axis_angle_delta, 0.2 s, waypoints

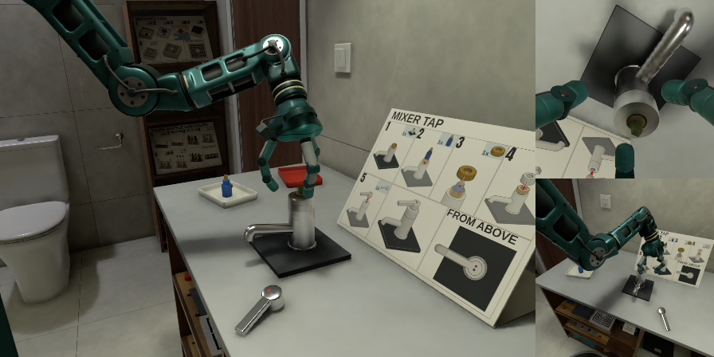R 405 -343 983, 3 0 -100, 36 93 1, 70, tips 0 -43 153, 38 22 153, -37 22 153. Camera -126 -830 1229, 65 70 -31, 72 -69 -4

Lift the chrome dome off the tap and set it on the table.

position: 2.5 1.3 0.1; rotation: -0.15 0.94 0.32 1.5; gripper: 7.0; thumb: 0.0 0.0 0.0; index: 0.0 0.0 0.0; middle: 0.0 -0.1 0.0
